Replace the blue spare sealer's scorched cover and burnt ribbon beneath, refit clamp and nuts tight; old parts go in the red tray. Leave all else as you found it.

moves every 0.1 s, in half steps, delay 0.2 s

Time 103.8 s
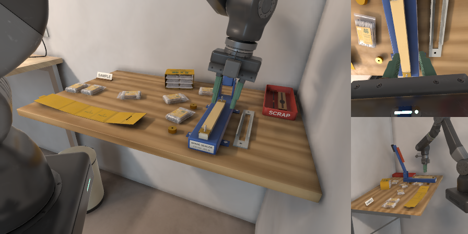C529 R535557370488599505591513461038e476438340

R556498500494500484500
R529496500497500489500
hold
hold
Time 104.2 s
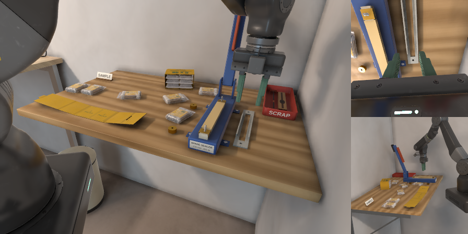C529 R550557371498600500592502460038e482442343

hold
R500524500500500500509
R501550504
R502570507
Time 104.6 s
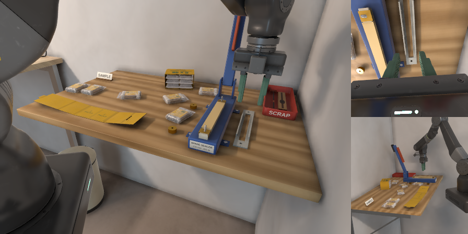C529 R550557371499600500592501460038e482442343

R500574506
R499564502501500498500
R498546499
R499530498
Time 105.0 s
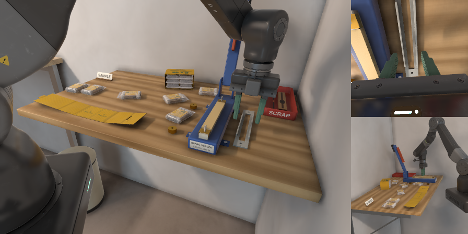C529 R551572373499600500592501460047e488448348

R499522498
R499512498
hold
hold
